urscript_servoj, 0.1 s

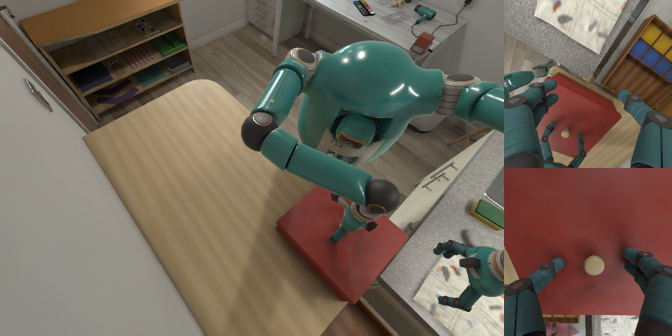R joints 101 36 -76 91 -83 88 109, 449 -7 113, 3 1 -100, -84 54 -2, 88, tips 0 -45 145, 12 57 144, -12 63 144. L joints 117 55 -97 74 -63 90 32, 535 198 213, -1 1 -100, 99 -13 -1, 91, tips 0 55 145, 12 -53 147, -12 -53 147. Torso joints 485. Base. Camera 692 -230 799, -48 -11 -87, -24 97 1
servoj([1.7678, 0.6352, -1.3213, 1.5954, -1.4468, 1.5366, 1.9004]) # right
rq_move(78) # right
set_thumb([0.000, -0.045, 0.145]) # right
set_index([0.012, 0.057, 0.144]) # right
set_middle([-0.012, 0.063, 0.144]) # right
servoj([2.0426, 0.9592, -1.6880, 1.2852, -1.1027, 1.5645, 0.5595]) # left
rq_move(72) # left
set_thumb([0.000, 0.055, 0.145]) # left
set_index([0.012, -0.053, 0.147]) # left
set_middle([-0.012, -0.053, 0.147]) # left
set_torso([0.485])
set_base([0.000, 0.000, 0.0000])

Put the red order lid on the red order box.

servoj([1.7666, 0.6326, -1.3304, 1.6090, -1.4618, 1.5301, 1.9153]) # right
rq_move(89) # right
set_thumb([0.000, -0.047, 0.146]) # right
set_index([0.012, 0.055, 0.147]) # right
set_middle([-0.012, 0.054, 0.147]) # right
servoj([2.0443, 0.9594, -1.6876, 1.2835, -1.1029, 1.5656, 0.5587]) # left
set_thumb([0.000, 0.054, 0.145]) # left
set_base([0.000, 0.000, -0.0001])
